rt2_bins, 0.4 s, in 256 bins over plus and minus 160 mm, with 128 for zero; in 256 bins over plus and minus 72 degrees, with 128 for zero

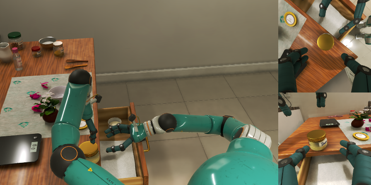R 584 -69 180, 69 66 -30, 68 -73 -2, 81, tips 0 -49 146, 12 48 147, -12 49 147. L 618 28 275, 11 -5 -99, -98 17 -11, 88, tips 0 53 146, 12 -52 147, -12 -52 147. Camera -169 711 1118, 51 -66 -55, -79 -61 -1

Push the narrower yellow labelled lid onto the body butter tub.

0 153 103 145 114 144 107 90 128 122 128 128 133 128 128 132 128 121 160 167 113 111 145 75 128 128 128 128 128 128 128 128 128
